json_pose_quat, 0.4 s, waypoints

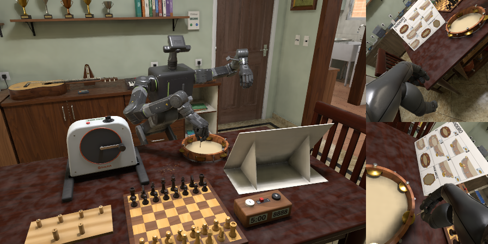R 653 -180 894, 0 0 -100, 81 59 0, 1, tips 14 39 124, 25 55 126, 6 55 125, -10 43 56, -22 42 51. L 344 383 1010, 0 0 -100, -91 42 0, 52, tips 15 -14 124, 21 -80 126, 4 -80 125, -13 -81 122, -28 -83 109. Base. Camera 1572 -826 1450, -79 47 -38, 52 86 -2
{"right": {"position": [0.653, -0.180, 0.894], "rotation": [0.001, 0.455, 0.890, 0.000], "gripper": 0.001, "thumb": [0.014, 0.039, 0.124], "index": [0.025, 0.055, 0.126], "middle": [0.006, 0.055, 0.125], "ring": [-0.010, 0.043, 0.056], "little": [-0.022, 0.042, 0.051]}, "left": {"position": [0.344, 0.383, 1.010], "rotation": [0.001, -0.537, 0.844, -0.002], "gripper": 0.052, "thumb": [0.015, -0.014, 0.124], "index": [0.021, -0.080, 0.126], "middle": [0.004, -0.080, 0.125], "ring": [-0.013, -0.081, 0.122], "little": [-0.028, -0.083, 0.109]}, "base": [0.000, 0.000, 0.000]}

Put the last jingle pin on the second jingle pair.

{"right": {"position": [0.655, -0.179, 0.866], "gripper": 0.000, "thumb": [0.016, 0.049, 0.121], "index": [0.023, 0.048, 0.123], "middle": [0.005, 0.052, 0.123], "little": [-0.021, 0.041, 0.051]}, "left": {"thumb": [0.015, -0.013, 0.124]}}
